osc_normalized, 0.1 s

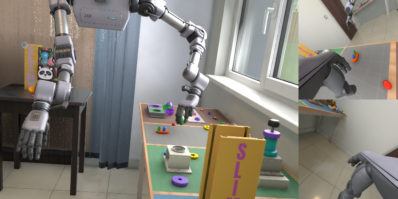R 610 -132 8, 0 0 -100, 100 0 0, 96, tips 15 -12 123, 26 105 124, 5 106 125, -16 106 122, -40 102 103. L 263 444 52, 6 -2 -100, -78 62 -6, 43, tips 15 -18 124, 23 -75 125, 5 -76 125, -11 -40 66, -27 -38 59. Base. Camera 1600 171 450, -97 7 -22, 5 99 10

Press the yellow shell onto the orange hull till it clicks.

[0.000, 0.000, 0.000, 0.000, 0.000, 0.000, -1.00, 0.000, 0.000, 0.000, 0.000, 0.000, 0.000, 0.000, 0.000, 0.000, 0.000, 0.000, 0.000, 0.000, 0.000, 0.000, -0.022, 0.060, 0.000, 0.005, -0.002, -0.094, 0.11, 0.000, 0.000, 0.000, 0.000, 0.000, 0.000, 0.000, 0.000, 0.000, 0.000, 0.000, 0.000, 0.000, 0.000, 0.000, 0.000, 0.000, 0.000]
